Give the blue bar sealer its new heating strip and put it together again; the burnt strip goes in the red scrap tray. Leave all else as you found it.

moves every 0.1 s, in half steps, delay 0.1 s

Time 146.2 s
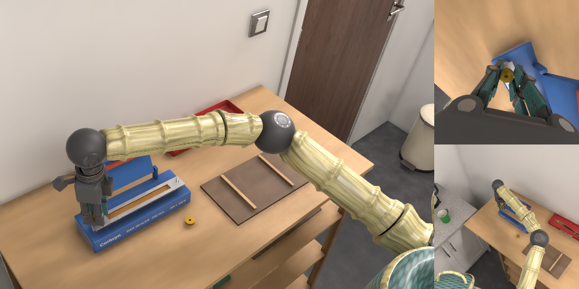C543 R446734428500600500511500599023e556694474

R500504500499542502500
R500500500499528502500e499502502
R500500500500514500500
hold
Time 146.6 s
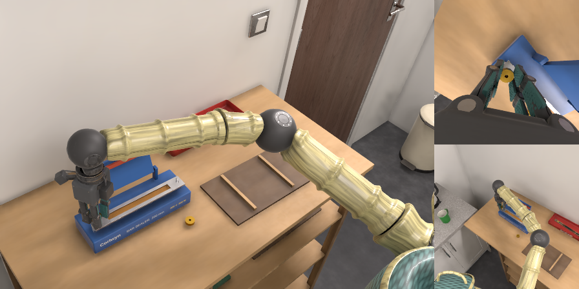C543 R446735428500600500537500593023e556693475

hold
R501498498500500500500
hold
hold
R500504500
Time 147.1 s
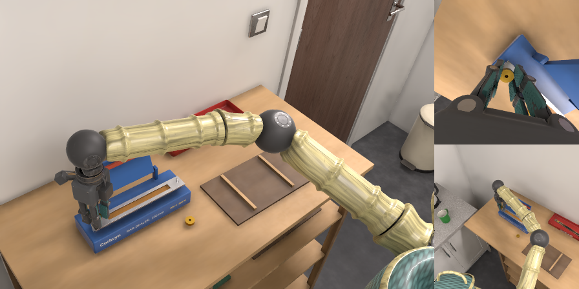C543 R446735428500600500538500593023e556694474

R500510500
R500512500
R500510500500504500500
R501506498500516500500
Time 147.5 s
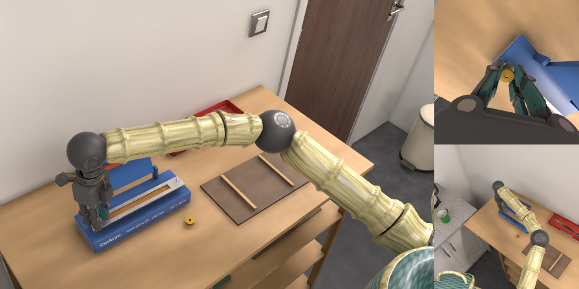C543 R446737429500600500538500593023e556694475

R500502497500534500500
R500502497500566500500e513446482
R500502497499596502500e520408465
R500502497500608500500
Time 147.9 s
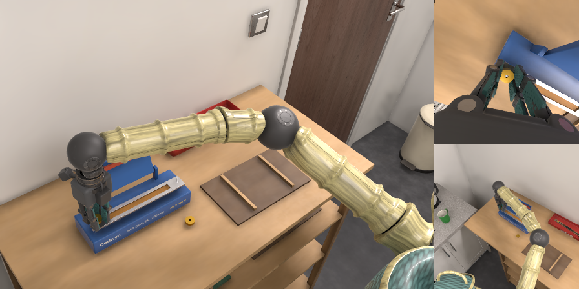C543 R446737429500600500569500573023e557690473

R500502497500608500500
R500502497500608500500
R500502497500608500500
R500502497500606500500e504474484
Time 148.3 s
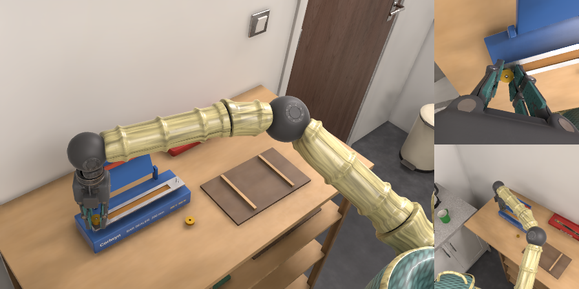C543 R446737429500600500600500501023e560677468

R500502497500606500500
R500502497499608502500
R500502497499612502500e504474478
R500502497500610500500
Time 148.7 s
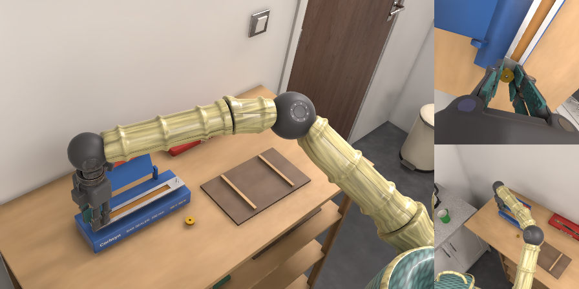C543 R446737429500600500570500429023e561670463

R500500497498612499500
R500500497499612502500e503472472
R500500497499612502500
R500500497499610502500
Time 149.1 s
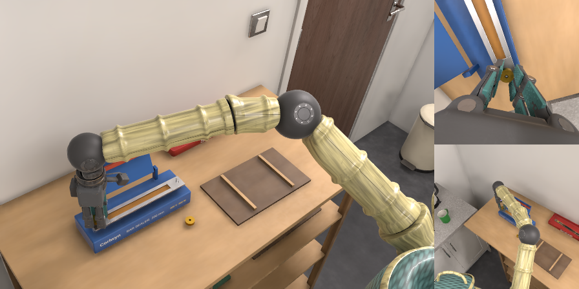C543 R446737429500600500494500400023e562665457

R500500497500610500500e501476464
R500500497498606499500
R500500497499596502500e503482472
R500500497499594502500e502484477
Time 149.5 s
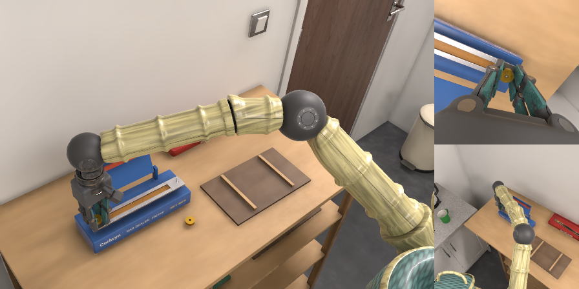C543 R446738429500600500425500434023e563659450

R500500497499602502500
R500500497499608502500e501480461
R500500497499610502500
R500500497499612502500
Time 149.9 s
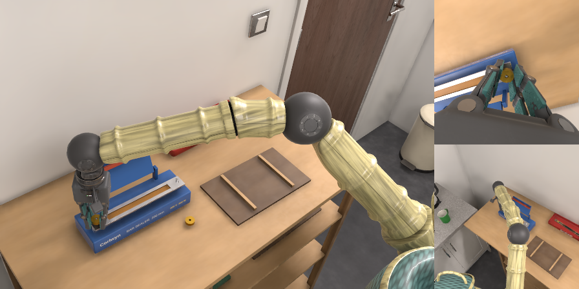C543 R446738429500600500400500505023e563655443

R500500497499612502500e499480450
R500500497500604500500
R500500497500574500500
R500500497500546500500
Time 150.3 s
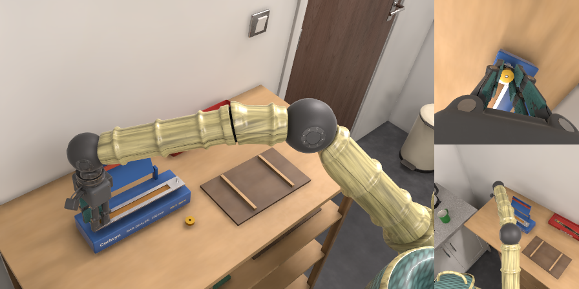C543 R446738429500600500433500574023e563652432

R500500497500520500500
hold
hold
R500500497500484500513e503502517
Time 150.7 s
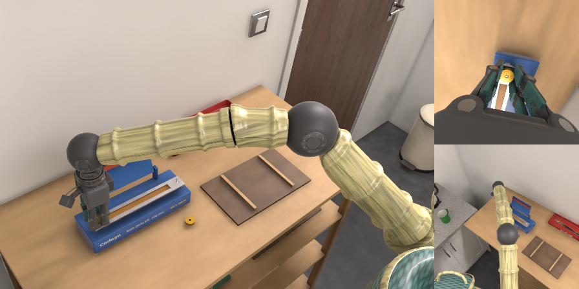C543 R446738429500600500444500583023e563651429

R500500497500464500500
R501500498500432500500
R502498501500408500500
R500498503500398500500e501518553
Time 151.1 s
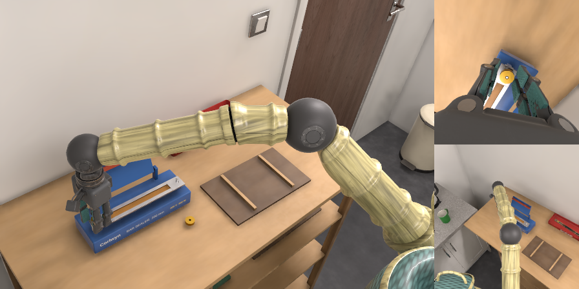C543 R446738428500600500418500558036e563652433

R499500502500396500500
R500500500500394500500
R501498498500396500500e499520546
R501500498501396498500
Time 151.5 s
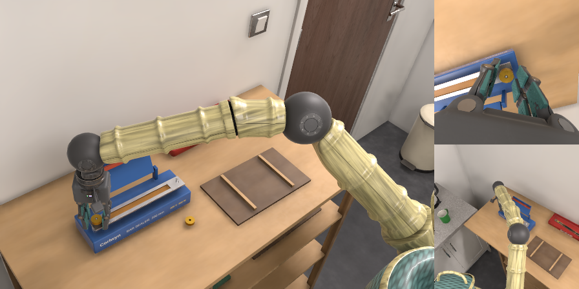C543 R446737429500600500401500484036e563655443

R499502502501396498500e497528542
R498500499500396500500
R500500500500396500500e498526540
R503500500500396500500
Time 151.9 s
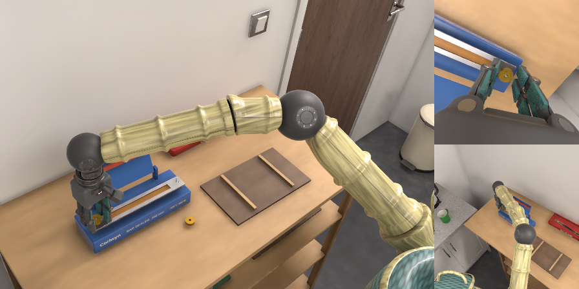C543 R446737428500600500441500419036e563660452

R500500500500396500500e498528533
R500500500501396498500
R500500500502398501500e495528528
R501500498502396501500
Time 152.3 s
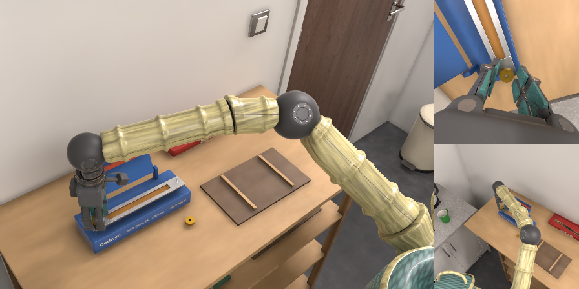C543 R446737429500600500514500401036e562666459

R500500500500396500500e494528525
R500500500501396498500
R500502500501396498500e494530523
R501500498500396500500
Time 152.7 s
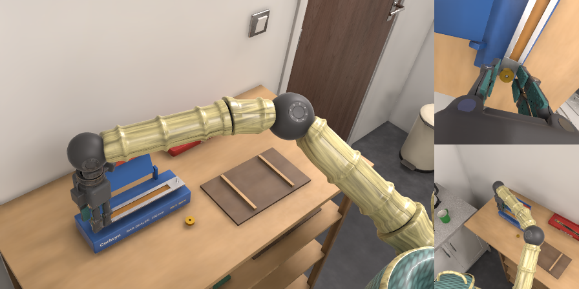C543 R446737429500600500579500439036e561672464

R500500500500396500500e495528521
R500500500502396501500
R500502500502394501500e493528517
R501500498501394498500
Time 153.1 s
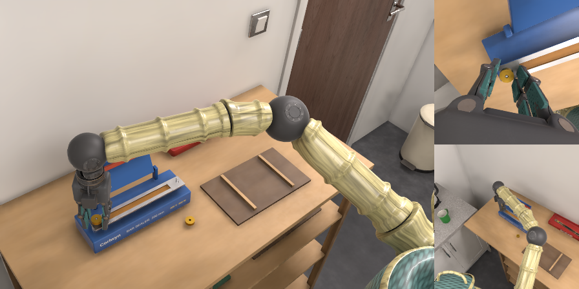C543 R446738429500600500599500512036e560677468

R500500500501396498500e492528511
R500498497500396500500
R501500498500402500500e495522511
R500500500500424500500
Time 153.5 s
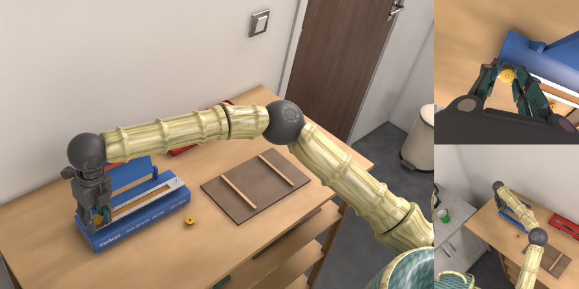C543 R446737428500600500562500578036e559683471

R500500500500454500480
R500500500500492500500
R500500500500526500500
R500500497500562500500e502490494
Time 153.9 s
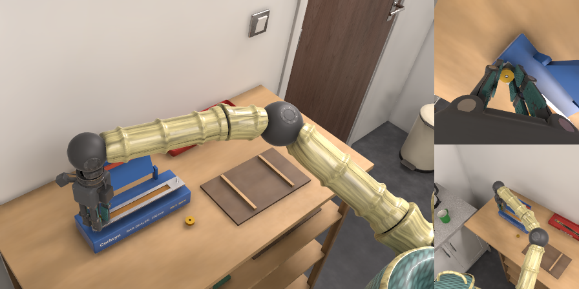C543 R446738429500600499542501591024e558685472

R500500497500592500500
R501500498500604500500e504480491
R501500498500606500500
R501500498500604500500e505476486
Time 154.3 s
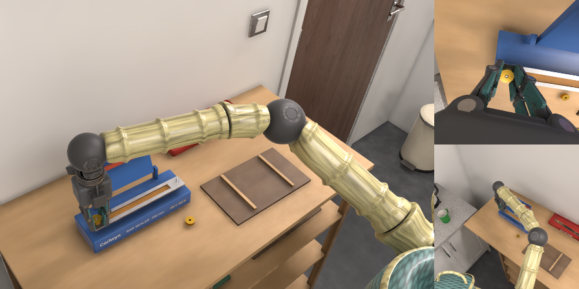C543 R446738429500600500589500545023e559682470

R501500498500604500500
R500500497500606500500e506476485
R501500498500608500500
R501500498499612502500
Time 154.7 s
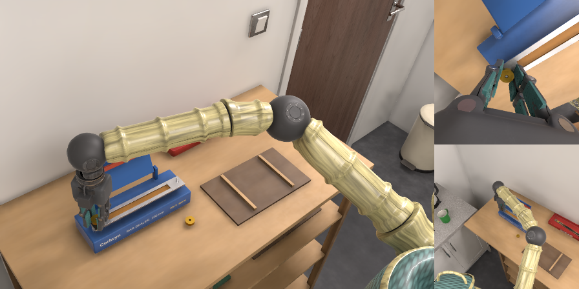C543 R446738429500600500595500469023e560676467

R501500498499612502500e507472480
R501500498500608500500
R501500498500608500500e503474475
R500498497500610500500
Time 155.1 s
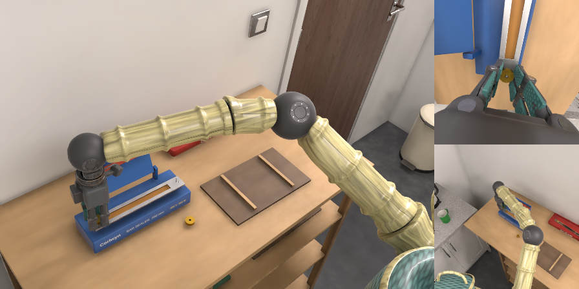C543 R446738429500600500542500409023e561670462

R501498498497612500504
R501498498499610502500e504472471
R501498498500608500500
R501498498498610499500e502474467
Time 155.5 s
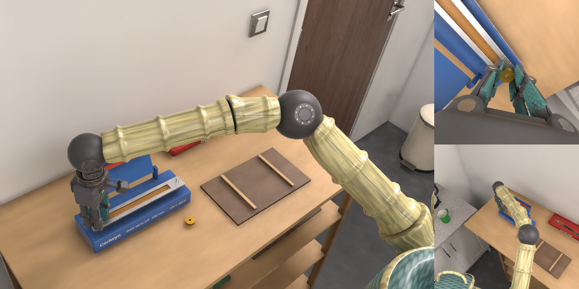C543 R446738429500600500462500407023e562664456

R500498497499612502500
R500498497499612502500e502474462
R501498498499610502500
R501498498499608502500
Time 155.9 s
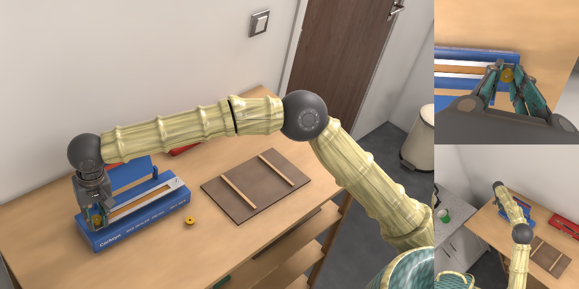C543 R446738429500600500406500465023e563658448

R501498498499610502500e500478456
R500498497500610500500
R500498497500610500500
R500498497499610502500e501482451
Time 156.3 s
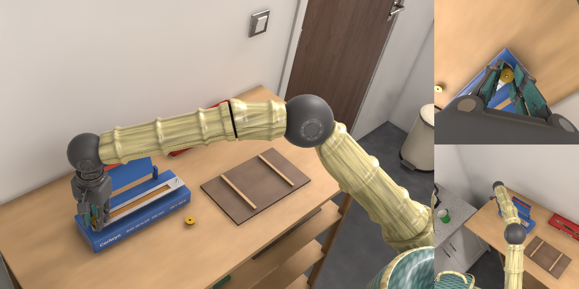C543 R446738429500600500410500544023e563654438

R501498498499610502500
R501498498500590500500
R501498498500560500500e499496474
R500498497500530500500
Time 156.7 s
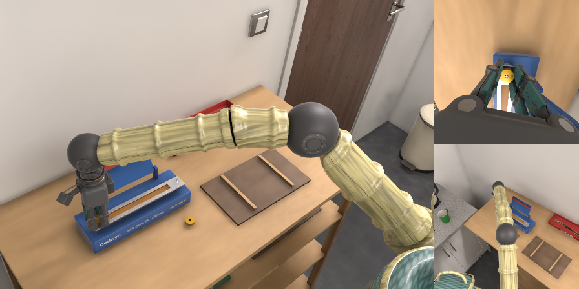C543 R446738429500600500461500592023e563651428

R501498498500510500500
R501498498500502500500
hold
R501498498500498500513
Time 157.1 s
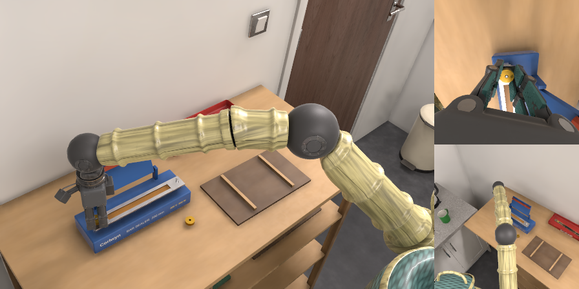C543 R446738429500600500470500595023e563650426

R500498497500488500500
R500498500500472500500
R500500500500442500500
R500500503500412500500e502508546
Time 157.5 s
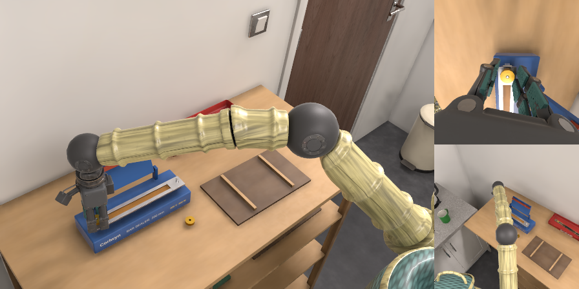C543 R446738429500600500456500590037e563651427

R500500500502396501500
R500500500502392501500e502516556
R501500498501390498500
R499500502501390498500
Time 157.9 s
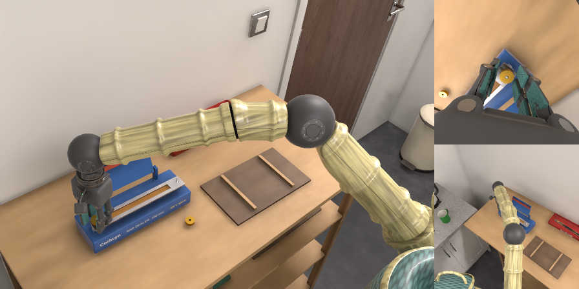C543 R446738428500600500406500534037e563653437

R500500500500390500500e498522548
R500500497500390500500
R502500501501392498500e497526545
R500500500501390498500
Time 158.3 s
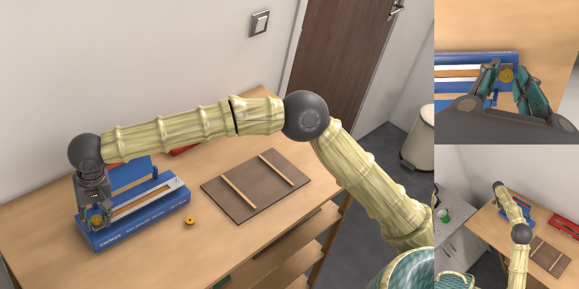C543 R446738429500600500411500454037e563657447

R500500500500392500500e498528540
R501500498500392500500
R500500500500390500500e496530536
R500500500501390498500
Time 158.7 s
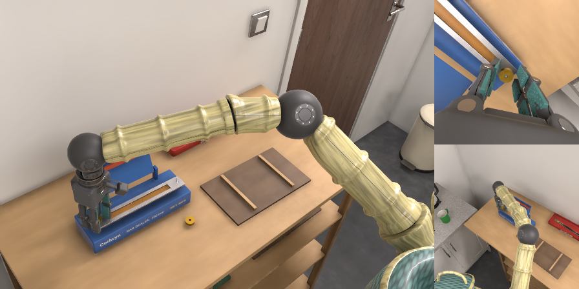C543 R446738429500600500472500404037e562663456

R500502500501390498500e496530529
R501502498500392500500
R500500500500392500500e496530526
R500500500502392501500
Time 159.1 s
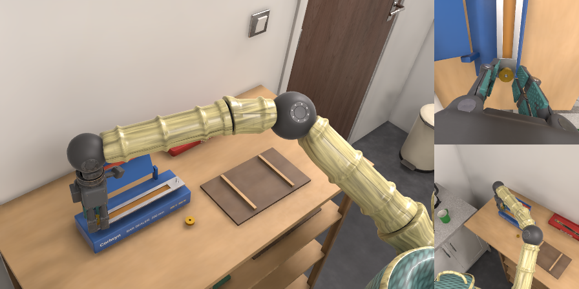C543 R446738428500600500551500414037e561669462

R500500500502390501500e495530524
R501500498501390498500
R500500500501390498500e493530520
R500500500500392500500
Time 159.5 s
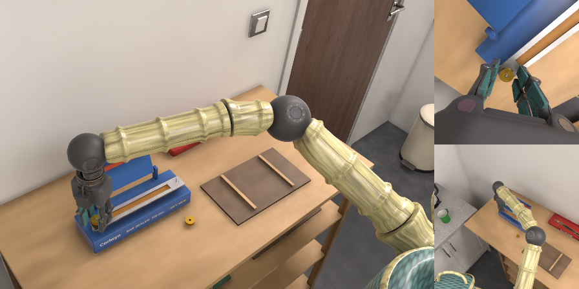C543 R446738428500600500598500479037e560676467

R500500500500392500500e496526516
R500500500502394501500
R498500499502412501500e495522511
R501500498500440500480
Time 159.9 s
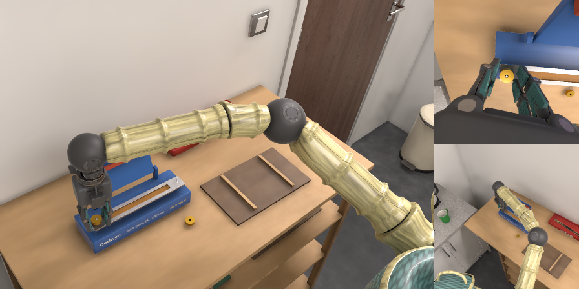C543 R446738429500600500584500554037e559681470

R501502498500476500500
R500500500500512500500
R498498499500550500500
R500498497500584500500e503482490
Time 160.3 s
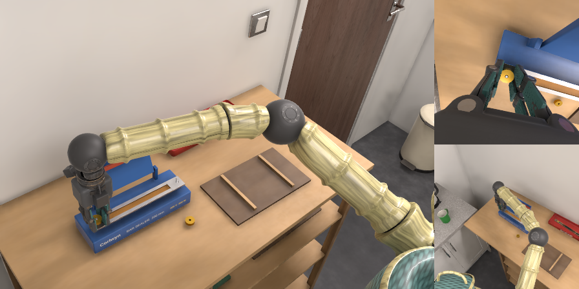C543 R446738429500600500579500561023e559683471

R501498498500600500500
R501498498500604500500e505478486
R501498498499606502500
R501498498499610502500
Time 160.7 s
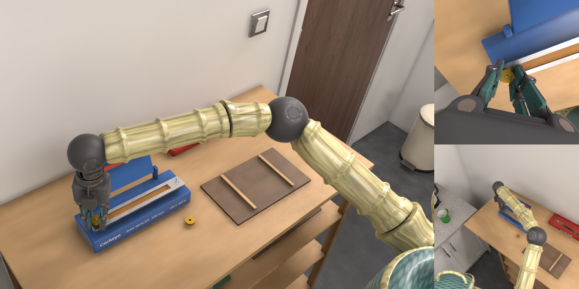C543 R446738429500600500600500492023e559678469

R501498498499610502500e504472481
R500498497500610500500
R501498498499610502500e504472478
R501498498499610502500
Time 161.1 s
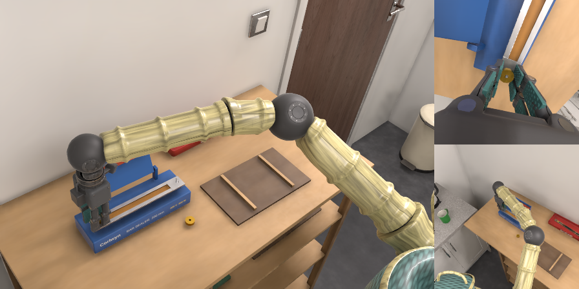C543 R446738429500600500562500421023e561672464

R501498498499610502500e505470476
R501498498500610500500
R500498497498610499500
R500498497497610500500e503474468
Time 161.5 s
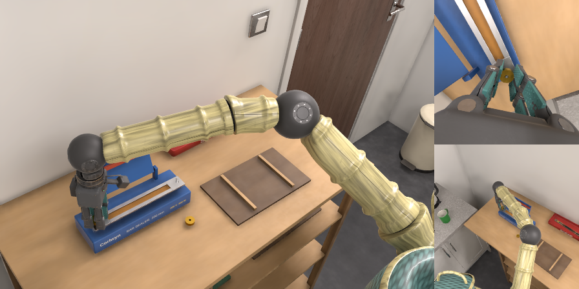C543 R446738429500600500485500401023e562666459

R500498497499610502500
R501498498500610500500e503474465
R500498497500610500500
R500498497499610502500e502476462
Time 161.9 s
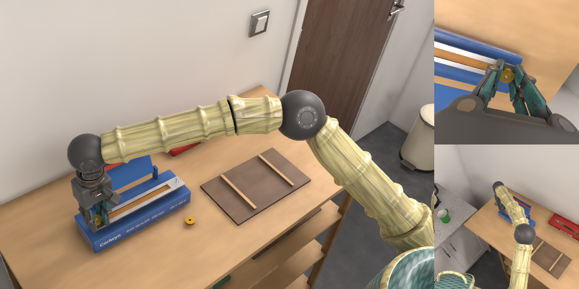C543 R446738429500600500417500444023e563660451

R500498497499610502500
R500498497499610502500
R500498497500610500500e501478454
R500498497500610500500
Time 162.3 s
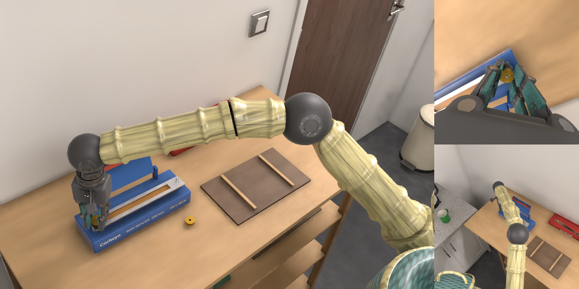C543 R446738429500600500402500522023e563655442

R500498497499610502500
R500498497500610500500e500486448
R500498497500598500500
R500498497500570500500
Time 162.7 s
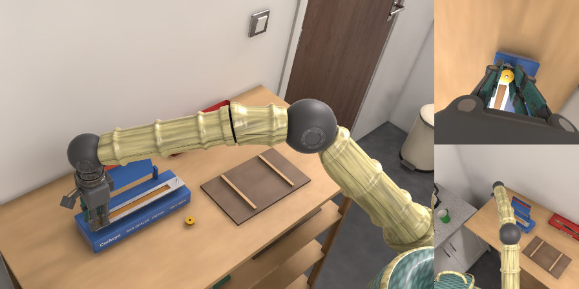C543 R446738429500600500449500586023e563652432

R500498497500540500500
hold
hold
hold
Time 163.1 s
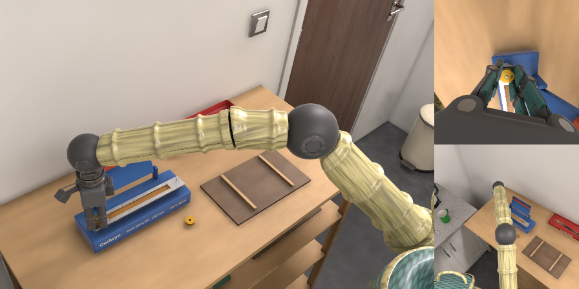C543 R446738429500600500472500596023e563651426

R501498498500484500513
R500498497500464500500
R500498497500432500500e503506537
R502498501502404501500
